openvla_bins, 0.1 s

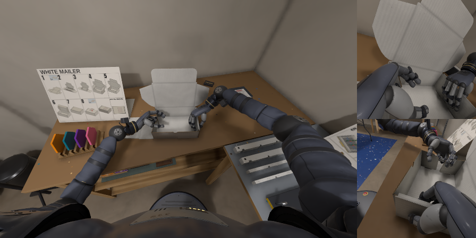R 103 50 662, -4 92 40, -100 -2 -4, 4, tips 18 37 123, 20 56 125, 5 57 123, -12 60 120, -28 57 108. L -88 10 644, 94 20 28, -2 85 -53, 46, tips 15 -16 125, 24 -77 125, 7 -78 125, -10 -41 64, -21 -39 58. Base. Head 1 52. Camera 587, 0 -62 -78

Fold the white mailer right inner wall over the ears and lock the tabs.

128 129 129 128 128 128 14 128 124 129 128 130 128 128 129 128 128 130 128 128 130 128 128 128 128 128 128 128 123 128 128 128 128 128 128 128 128 128 128 128 128 128 128 128 128 128 128 128 128
